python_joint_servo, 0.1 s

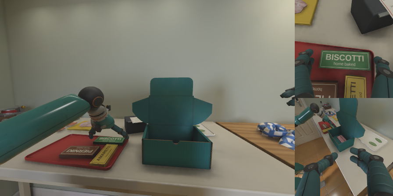R joints 26 52 23 105 99 -90 54, 457 -322 233, 43 74 -52, 86 -50 0, 30, tips 0 -24 146, 12 23 147, -12 23 147. L joints 47 28 -19 89 20 -86 120, 624 228 34, 57 6 -82, 4 -100 -5, 126, tips 0 83 141, 12 -81 142, -12 -82 142. Torso joints 484. Base. Camera 200 9 255, 99 9 -9, 9 -100 0
right.servo_j([0.453, 0.916, 0.398, 1.829, 1.720, -1.569, 0.948])
right.gripper.move(0.030)
right.move_thumb(0.000, -0.024, 0.146)
right.move_index(0.012, 0.023, 0.147)
right.move_middle(-0.012, 0.023, 0.147)
left.servo_j([0.813, 0.487, -0.334, 1.551, 0.351, -1.501, 2.096])
left.gripper.move(0.126)
left.move_thumb(0.000, 0.083, 0.141)
left.move_index(0.012, -0.081, 0.142)
left.move_middle(-0.012, -0.082, 0.142)
torso.move(0.484)
base.move(0.000, 0.000, 0.000)

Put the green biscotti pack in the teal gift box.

left.servo_j([0.804, 0.491, -0.328, 1.536, 0.350, -1.480, 2.089])
left.move_index(0.012, -0.081, 0.143)
left.move_middle(-0.012, -0.083, 0.142)
